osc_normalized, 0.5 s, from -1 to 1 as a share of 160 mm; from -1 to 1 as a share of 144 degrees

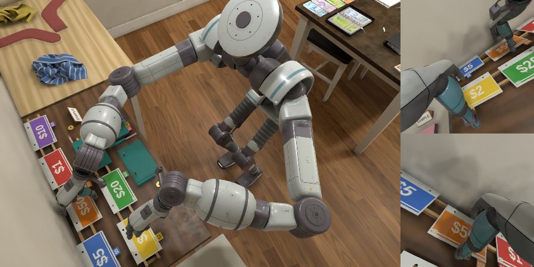R 977 3 40, 1 1 -100, 100 -4 1, 74, tips 21 -6 153, 21 122 155, 9 55 93. L 812 255 104, 0 1 -100, -100 6 0, 80, tips 22 10 153, 22 -126 154, 9 -55 93. Camera 874 633 1218, -34 -43 -83, -80 60 1

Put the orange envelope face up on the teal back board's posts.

[0.000, 0.002, -0.095, 0.000, 0.000, 0.000, -0.24, 0.000, 0.000, 0.000, 0.000, 0.000, 0.000, 0.000, 0.000, 0.000, 0.000, 0.000, 0.000, 0.000, 0.000, 0.000, -0.35, 0.000, 0.000, 0.000, 0.000, 0.000, 0.000, 0.000, 0.000, 0.000]
